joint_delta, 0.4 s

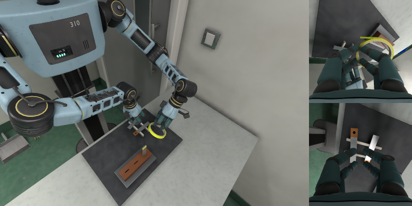R joints 72 2 -107 90 68 -65 78, 354 107 82, 5 16 -99, 96 28 9, 13, tips 19 -16 131, 19 14 131, -19 14 131, -19 -14 131. L joints 37 32 -37 84 -106 92 -27, 484 140 138, -14 -47 -87, 56 -76 32, 0, tips 18 6 130, 19 -10 130, -19 -12 131, -19 5 130. Torso joints 848. Base. Camera 713 -178 730, -43 51 -75, 72 70 6

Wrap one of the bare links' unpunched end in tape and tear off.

R492462495463530435539517t500493501i500509500m500508501r500490500 L500500500500500500500499t501480488i500532478m499534479r500471480
